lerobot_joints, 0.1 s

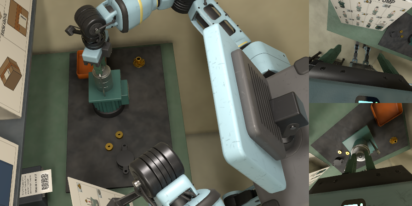R joints -18 118 55 87 -72 94 -134, 510 -460 235, 0 0 -100, -45 -89 0, 25. L joints 161 23 -86 78 127 -116 65, 442 121 459, 0 0 -100, 0 -100 0, 110. Torso joints 373. Base. Camera 488 421 1337, -9 -54 -84, -98 22 -4
{"right_j1.pos": -18.2, "right_j2.pos": 117.6, "right_j3.pos": 55.1, "right_j4.pos": 87.0, "right_j5.pos": -71.9, "right_j6.pos": 94.5, "right_j7.pos": -133.9, "right_grip.pos": 22, "left_j1.pos": 161.5, "left_j2.pos": 23.0, "left_j3.pos": -86.2, "left_j4.pos": 77.7, "left_j5.pos": 126.6, "left_j6.pos": -115.6, "left_j7.pos": 64.8, "left_grip.pos": 100, "t1.pos": 373.1, "forward.pos": 0.0, "left.pos": 0.0, "turn_left.pos": 0.0}

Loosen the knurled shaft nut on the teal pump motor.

{"right_j1.pos": -18.6, "right_j2.pos": 117.6, "right_j3.pos": 55.7, "right_j4.pos": 86.9, "right_j5.pos": -72.1, "right_j6.pos": 94.9, "right_j7.pos": -156.6, "right_grip.pos": 35, "left_j1.pos": 161.5, "left_j2.pos": 23.0, "left_j3.pos": -86.2, "left_j4.pos": 77.7, "left_j5.pos": 126.6, "left_j6.pos": -115.7, "left_j7.pos": 64.8, "left_grip.pos": 100, "t1.pos": 373.1, "forward.pos": -0.2, "left.pos": 0.2, "turn_left.pos": 0.0}
